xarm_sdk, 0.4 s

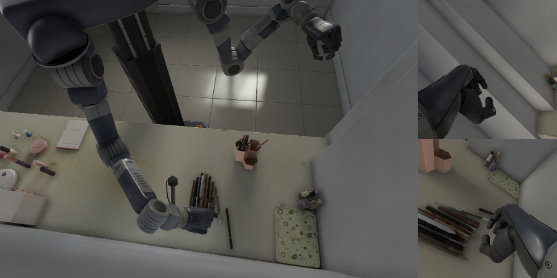R 509 -167 44, -10 9 -99, 70 71 0, 5, tips 17 32 107, 18 61 107, 7 43 74, -10 40 66, -21 39 60. L 421 426 321, 71 -6 -70, -67 27 -70, 10, tips 17 -29 107, 18 -65 108, 7 -44 74, -10 -40 66, -22 -39 59. Camera 631 -180 841, -39 24 -89, 61 79 -5
right.set_servo_cartesian([509.1, -167.0, 44.0, -179.8, -7.9, 135.3])
right.set_gripper_position(45)
right.move_thumb(17.5, 32.2, 106.8)
right.move_index(18.1, 61.5, 107.5)
right.move_middle(6.6, 43.1, 74.3)
right.move_ring(-9.7, 40.2, 66.4)
right.move_little(-21.3, 39.0, 59.7)
left.set_servo_cartesian([421.0, 426.1, 320.5, -135.2, 8.5, -103.6])
left.set_gripper_position(88)
left.move_thumb(17.3, -29.4, 106.7)
left.move_index(17.8, -65.0, 108.0)
left.move_middle(6.6, -43.8, 74.0)
left.move_ring(-10.1, -40.1, 65.9)
left.move_little(-21.5, -38.7, 59.2)

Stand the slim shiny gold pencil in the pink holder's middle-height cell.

right.set_servo_cartesian([509.7, -167.7, 44.1, -179.9, -7.9, 135.2])
right.move_thumb(17.3, 32.2, 106.8)
right.move_index(17.3, 61.5, 107.9)
right.move_middle(6.6, 43.1, 74.4)
right.move_ring(-9.7, 40.2, 66.7)
right.move_little(-21.1, 39.0, 59.8)
left.set_servo_cartesian([410.1, 495.8, 361.1, -144.2, 0.8, -91.6])
left.set_gripper_position(89)
left.move_thumb(17.3, -28.9, 107.6)
left.move_middle(6.6, -43.8, 74.1)
left.move_little(-21.3, -38.6, 59.2)
